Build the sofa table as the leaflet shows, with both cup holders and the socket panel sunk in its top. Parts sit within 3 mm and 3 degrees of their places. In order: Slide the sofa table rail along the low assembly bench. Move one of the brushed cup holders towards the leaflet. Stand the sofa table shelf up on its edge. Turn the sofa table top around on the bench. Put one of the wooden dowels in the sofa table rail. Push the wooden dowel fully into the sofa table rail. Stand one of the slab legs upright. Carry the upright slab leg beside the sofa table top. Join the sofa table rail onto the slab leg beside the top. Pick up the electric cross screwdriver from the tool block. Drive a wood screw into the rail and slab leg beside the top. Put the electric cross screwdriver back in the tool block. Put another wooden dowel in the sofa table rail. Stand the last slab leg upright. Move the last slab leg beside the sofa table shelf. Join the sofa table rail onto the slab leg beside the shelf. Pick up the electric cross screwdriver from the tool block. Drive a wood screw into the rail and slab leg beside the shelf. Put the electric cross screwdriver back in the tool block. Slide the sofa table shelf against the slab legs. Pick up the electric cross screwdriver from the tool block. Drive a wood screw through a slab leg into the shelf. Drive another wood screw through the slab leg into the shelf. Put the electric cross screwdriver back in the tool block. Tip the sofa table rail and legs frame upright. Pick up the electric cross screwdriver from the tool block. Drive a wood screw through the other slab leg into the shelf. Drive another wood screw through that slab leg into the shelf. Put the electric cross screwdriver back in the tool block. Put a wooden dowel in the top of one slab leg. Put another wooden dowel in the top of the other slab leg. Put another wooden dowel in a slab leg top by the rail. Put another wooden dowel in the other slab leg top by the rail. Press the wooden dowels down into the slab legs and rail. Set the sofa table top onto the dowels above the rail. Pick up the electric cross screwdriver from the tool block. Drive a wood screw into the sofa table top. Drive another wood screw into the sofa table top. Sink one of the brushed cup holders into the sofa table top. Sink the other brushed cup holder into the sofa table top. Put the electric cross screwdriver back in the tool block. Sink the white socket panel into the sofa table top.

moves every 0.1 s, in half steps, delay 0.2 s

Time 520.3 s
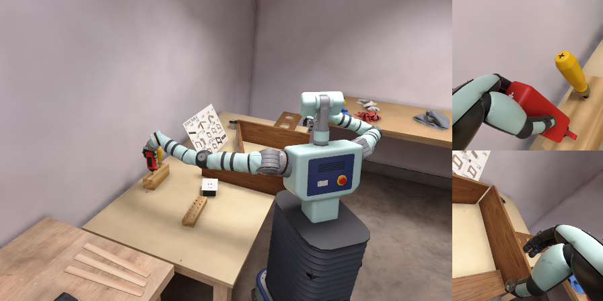C528 R628690692493597525472474592048t513509604i518570605m503570606e709676648 L400718634499599511576508435033t529484604i514436605m503441604e479682574

Lt500501500i500498500m500498500
Lt500501500i500498500m500497500
L505496497t497506500i500494500m500494500
Lt491511500i502489500m500488500
Lt488514500i502485500m501484500
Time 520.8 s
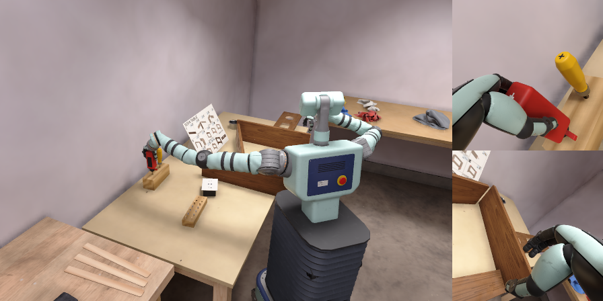C528 R628690692493597525472474592048t513509604i518570605m503570606e709676648 L400718634499599511576508435038t529487604i514433605m503439605e479682574

Lt489512500i502487500m501485500
Lt492507500i502494500
Li501500500m500496500
Li501503500
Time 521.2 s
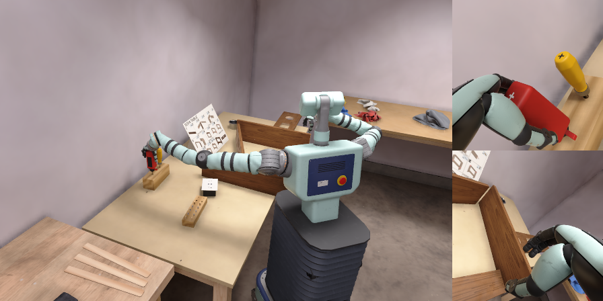C528 R628690692493597525472474592048t513509604i518570605m503570606e709676648 L400718634499599511576508435068t518500605i516418605m503422605e479682574

Lt499500500
Lt499500500
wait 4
L503496497
hold
hold
L503488497
L503480497
